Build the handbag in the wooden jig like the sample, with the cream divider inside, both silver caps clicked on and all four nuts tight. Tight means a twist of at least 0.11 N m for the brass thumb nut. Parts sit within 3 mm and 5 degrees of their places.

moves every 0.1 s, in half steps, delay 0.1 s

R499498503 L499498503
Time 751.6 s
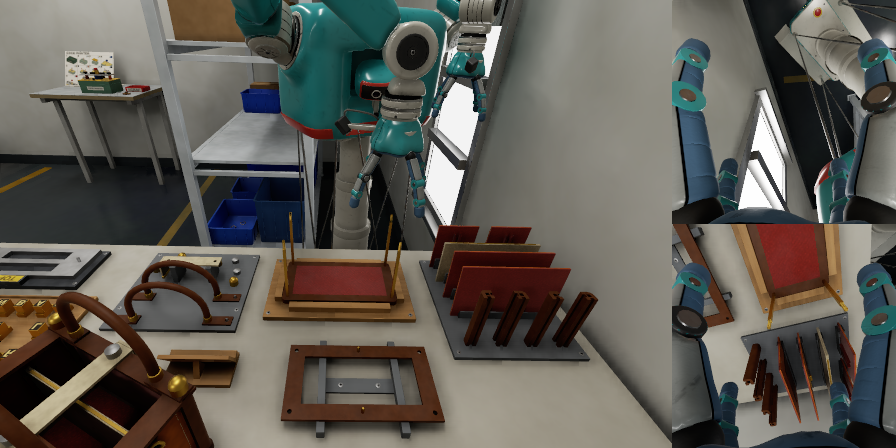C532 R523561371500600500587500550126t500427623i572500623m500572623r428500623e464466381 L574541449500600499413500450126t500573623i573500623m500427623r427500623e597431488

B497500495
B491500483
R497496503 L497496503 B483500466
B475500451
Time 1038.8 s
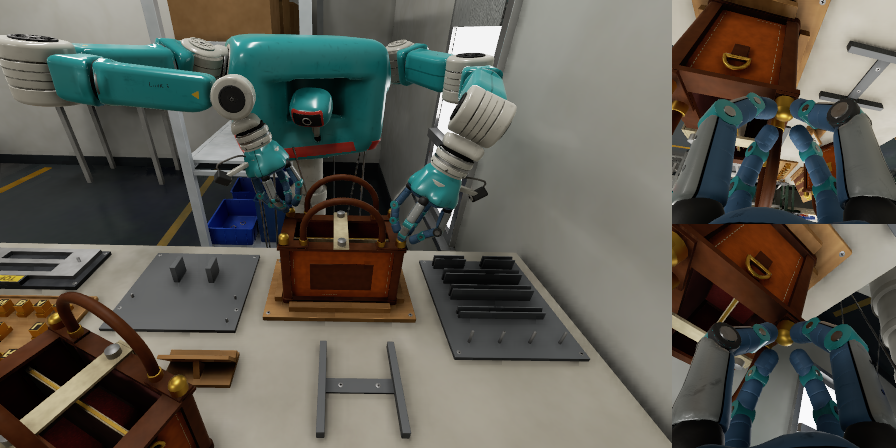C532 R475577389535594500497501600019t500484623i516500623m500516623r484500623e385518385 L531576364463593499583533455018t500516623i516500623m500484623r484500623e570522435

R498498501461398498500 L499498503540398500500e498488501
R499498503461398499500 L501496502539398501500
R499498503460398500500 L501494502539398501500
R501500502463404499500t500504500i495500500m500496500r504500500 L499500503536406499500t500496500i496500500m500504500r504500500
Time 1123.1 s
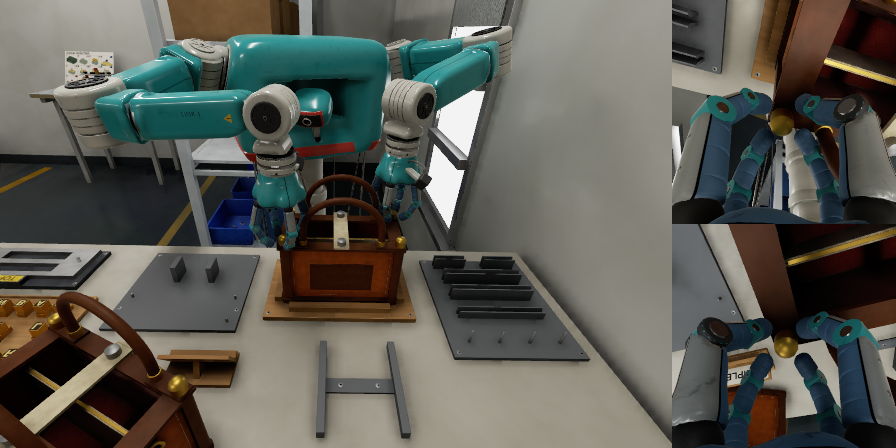C532 R477581364499600500549500413030t500478623i522500623m500522623r478500623e406532379 L529580389499600500452500412027t500520623i521500623m500479623r479500623e580511439

Lt500495500i495500500m500505500r505500500
Lt500495500i495500500m500505500r505500500
Lt500495500i495500500m500505500r505500500
Lt500495500i494500500m500499500r505500500
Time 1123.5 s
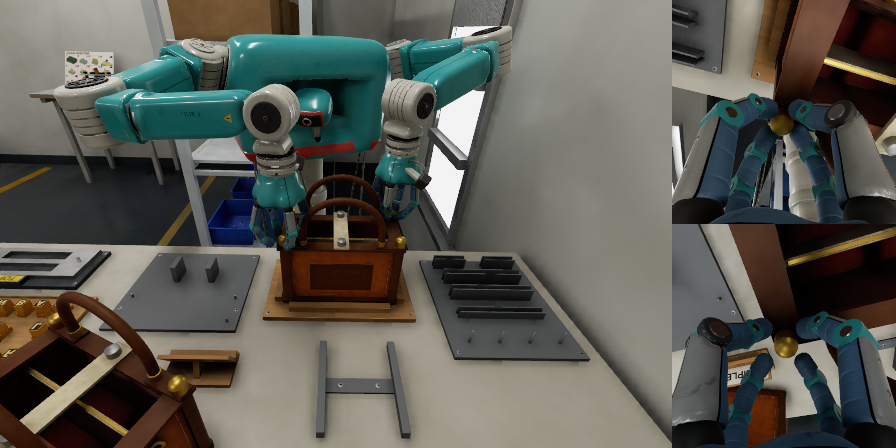C532 R477581364499600500549500413030t500478623i522500623m500522623r478500623e406532379 L529580389499600500452500412017t500514623i515500624m500483624r485500623e580511439

Lt500498499i498500499m500502499r501500499
Lt500488493i482500490m500519490r518500490
Lt500478484i468500475m500535476r532500476
L501498502500504500500t500472477i461500463m500541463r539500464
L501496502500530500500m500540464
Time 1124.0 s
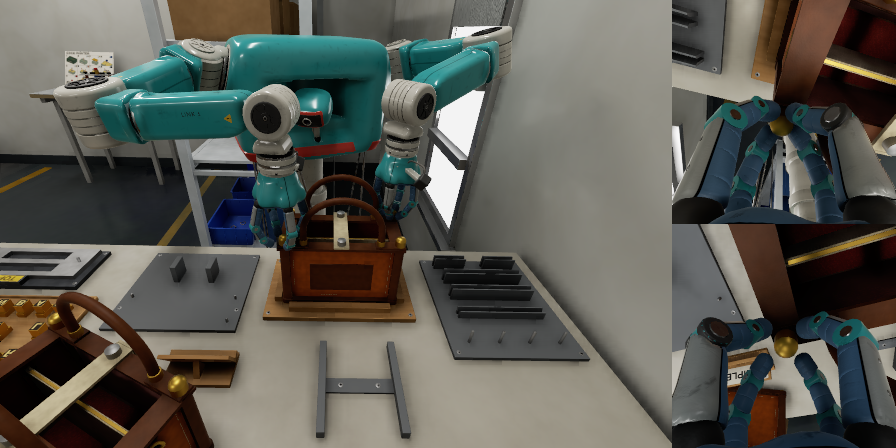C532 R477581364499600500549500413030t500478623i522500623m500522623r478500623e406532379 L529580389499600500452500412012t500511623i513500623m500485623r487500623e580511439

L501494502499558498500i463500466m500539465
L501492502500572500500t500474479r537500466
L499492503500568500500
L500492504498542501500
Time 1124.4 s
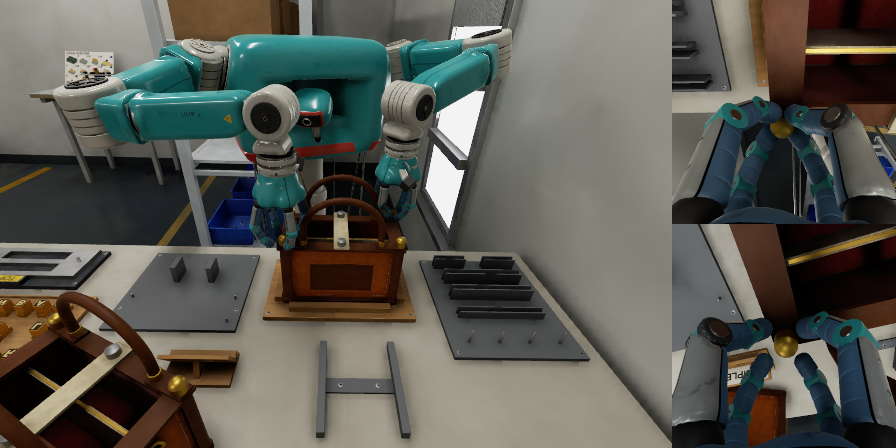C532 R477581364499600500549500413030t500478623i522500623m500522623r478500623e406532379 L529580388500600501424500435011t500510622i512500622m500486623r488500622e580512439

L501492504498516501500
L503492503500506500500
hold
hold
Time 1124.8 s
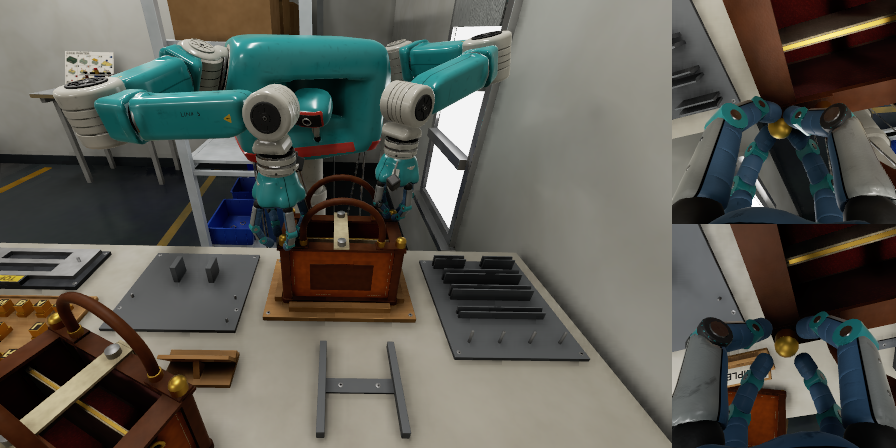C532 R476581364499600500549500413030t500478623i522500623m500522623r478500623e406532379 L529580388500600500413500451011t500509621i512500622m500484623r489500622e579513439

Lt500481487i469499476m500534476r529499477
Lt500493496i488500494m500513494r511500494
Lt500501500i501500500m500499500r499500500
Lt500502500i502500500m500499500r498500500
Lt500503500i503500500m500498500r497500500
Lt500503499i503500499m500497499r497500499
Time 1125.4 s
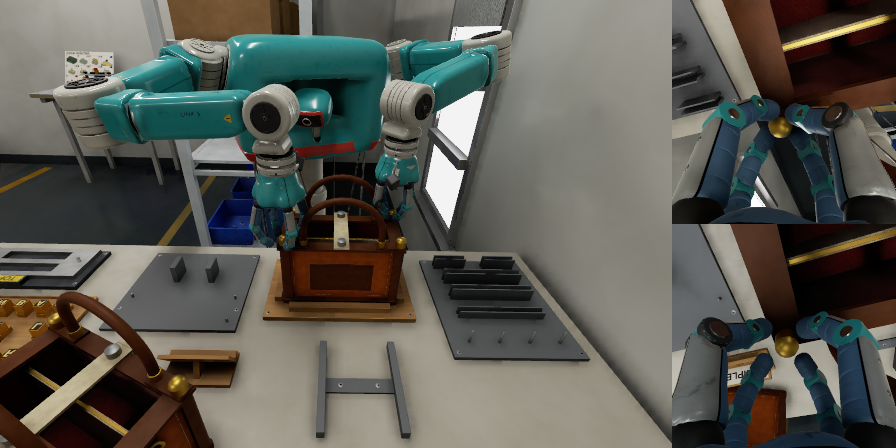C532 R476581364499600500549500413030t500478623i522500623m500522623r478500623e406532379 L529580388500600500413500451016t500511622i514500623m500482624r486500623e580513439

Lt500508500i507500500m500494500r494500500
Lt500510501i506500500m500497500r493500500
Lt500507501r495500500
Lt500503501
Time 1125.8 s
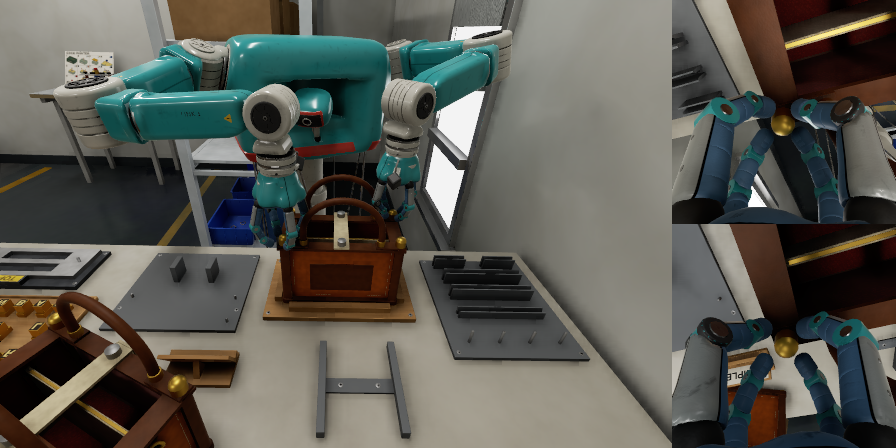C532 R477581364499600500549500413030t500478623i522500623m500522623r478500623e406532379 L529580388500600500413500451027t500519622i519500623m500478623r481500623e580512439

Lr499500500
hold
hold
R499486503 L499488503
R499474503 L499474503
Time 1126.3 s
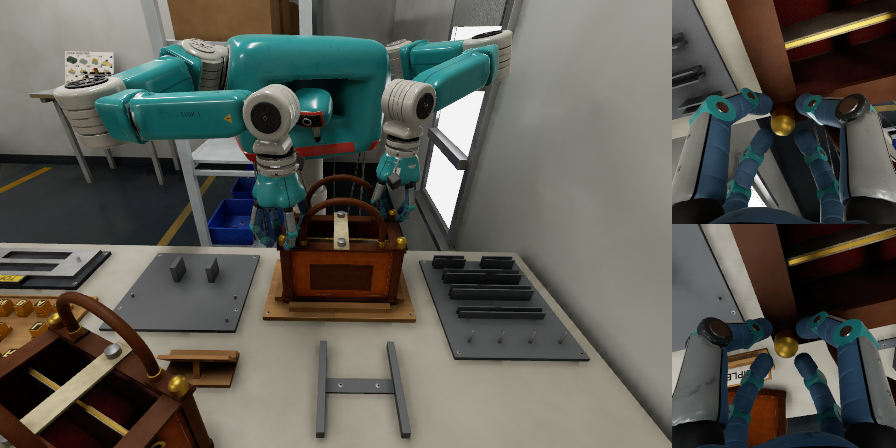C532 R477581364499600500549500413030t500478623i522500623m500522623r478500623e406532379 L529579389500600500413500451030t500522623i521500623m500478623r478500623e580512439

R497458503 L501458502
R494446502 L507446502e503464507
R484432502 L518430502e509458512
R471420502t500495500i505500500m500505500r496500500 L526420501t500505500i505500500m500496500r496500500
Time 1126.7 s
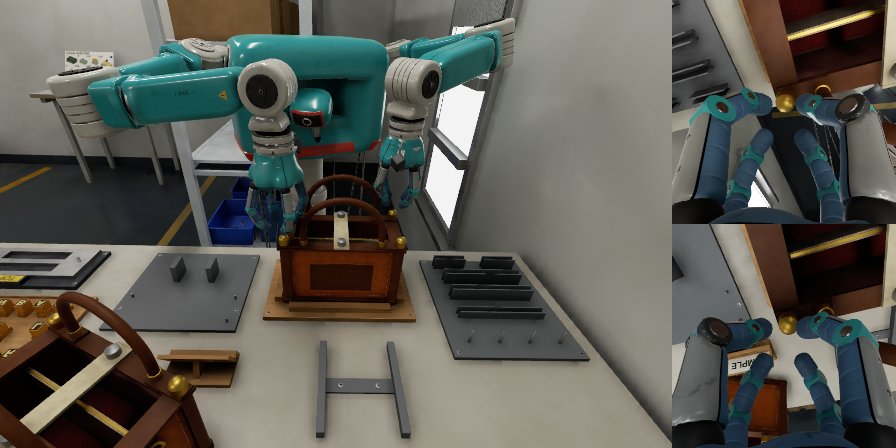C532 R476571364499600500549500413030t500478623i522500623m500522623r478500623e406528379 L530570389500600500413500451030t500522623i521500623m500478623r478500623e580507440

R465414503t500487500i513500500m500513500r487500500e474444503 L533414503t500513500i513500500m500487500r487500500
R462412501t500479500i521500500m500521500r479500500e471430509 L535412502t500521500i521500500m500479500r479500500
R467420502t500474500i526500500m500526500r474500500e473426512 L533420503t500525500i526500500m500474500r474500500
R471430502t500472500i529500500m500529500r471500500e479442512 L529430502t500527500i529500500m500472500r471500500
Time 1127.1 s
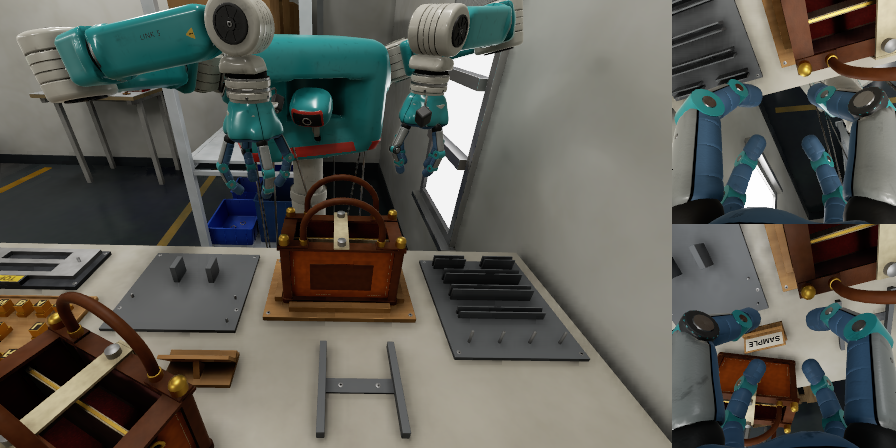C532 R468553364499600500549500413058t500464623i535500623m500535623r465500623e400516380 L538551389500600500413500451058t500537623i535500623m500465624r465500623e584498444

R479450501t500472500i530500500m500530500r470500500e488466509 L520448501t500528500i530500500m500471499r470500500
R485470501t500478500i525500499m500525499r475500499e493484505 L511470500t500522500i526500500m500474499r474500500
R492484501i516500499m500516499r484500499 L504486500m500483499
Rt500493499 Lt500508499
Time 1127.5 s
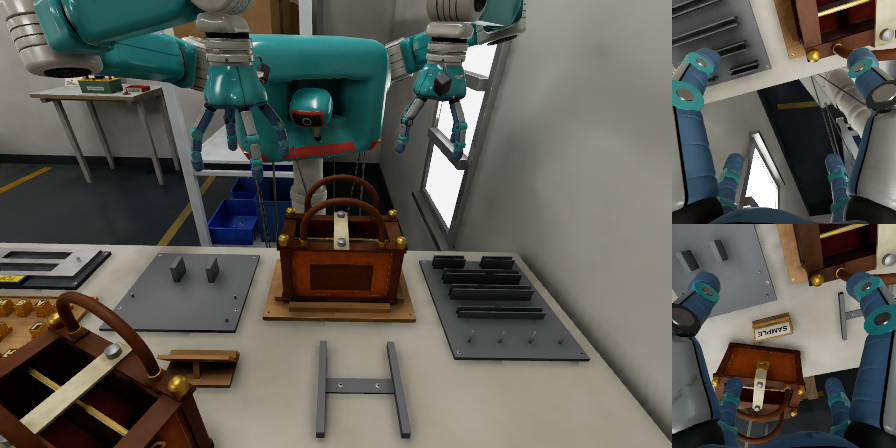C532 R464544364499600500549500413123t500432623i568500624m500568624r432500624e396507382 L541542389500600500413500451123t500568624i569500624m500432624r431500624e585493447

Rt500497500
Lt500502500
hold
hold
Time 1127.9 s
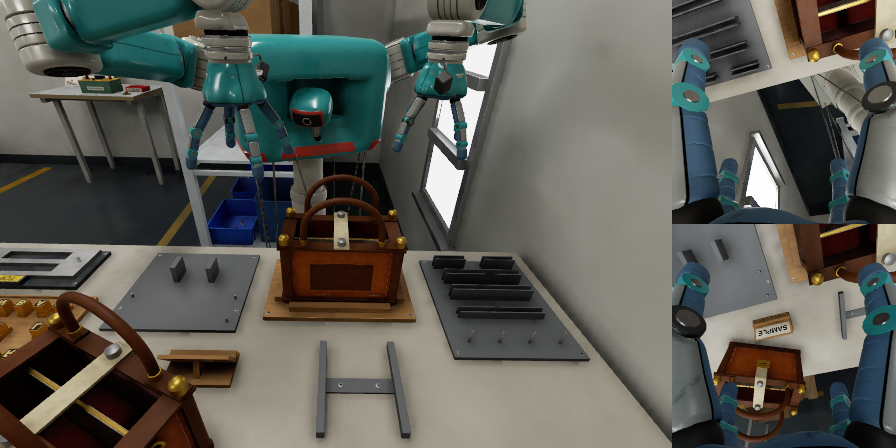C532 R464543364499600500549500413126t500427623i573500623m500573623r427500623e396507382 L541542389500600500413500451126t500573623i573500623m500427623r427500623e585493447

hold
hold
hold
hold
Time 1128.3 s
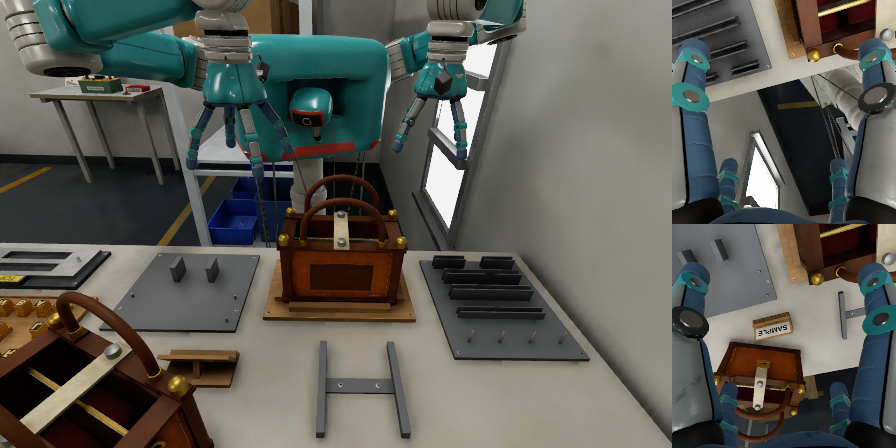C532 R464543364499600500549500413126t500427623i573500623m500573623r427500623e396507382 L541542389500600500413500451126t500573623i573500623m500427623r427500623e585493447

hold
hold
hold
hold
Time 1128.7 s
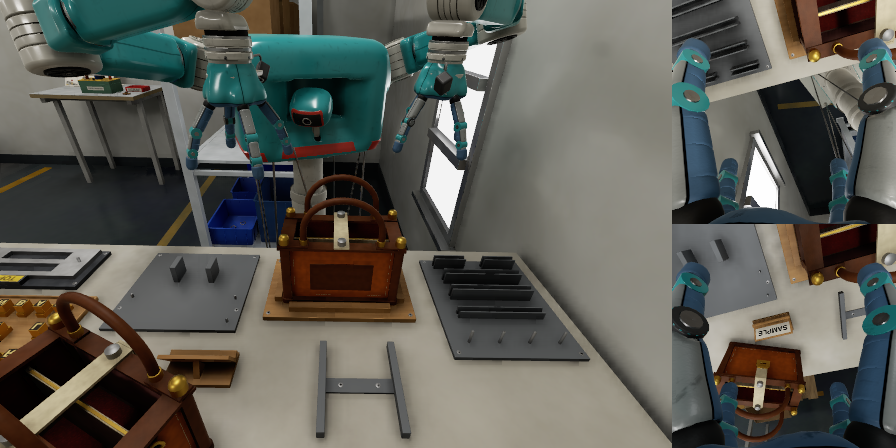C532 R464543364499600500549500413126t500427623i573500623m500573623r427500623e396507382 L541542389500600500413500451126t500573623i573500623m500427623r427500623e585493447

done
